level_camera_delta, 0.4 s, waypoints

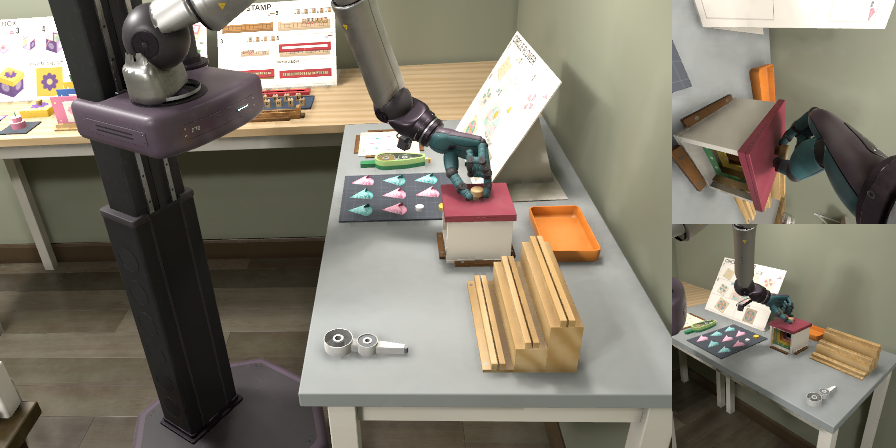R 224 552 1025, 17 65 -74, 98 -4 19, 10, tips 12 27 124, 15 61 125, 7 45 63, -10 43 56, -22 42 51. Base. Camera 669, -4 50 86, 100 8 0

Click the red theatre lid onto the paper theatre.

R499499501502500503490t504511498i502491498m500500500r500499500l501500500 B500500500
